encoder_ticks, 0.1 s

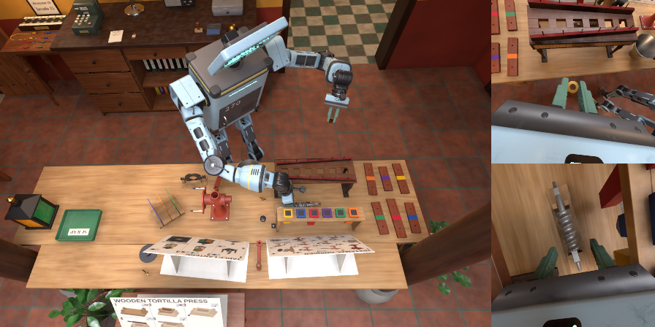R joints 81 15 -68 63 -119 70 -12, 630 -70 102, 25 23 -94, 81 -58 7, 62. L joints 50 65 -17 117 -91 82 -16, 454 314 292, 34 -46 -82, -81 -59 0, 19. Torso joints 479. Base. Camera 1004 -544 1454, -44 26 -86, 58 81 -5
2965,2216,1269,2764,697,2850,1915,62,2619,2789,1852,3384,1018,2984,1864,19,479,0,0,2048

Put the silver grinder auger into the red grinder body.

2949,2191,1262,2708,692,2813,1890,62,2619,2789,1852,3384,1018,2983,1864,0,479,0,0,2048
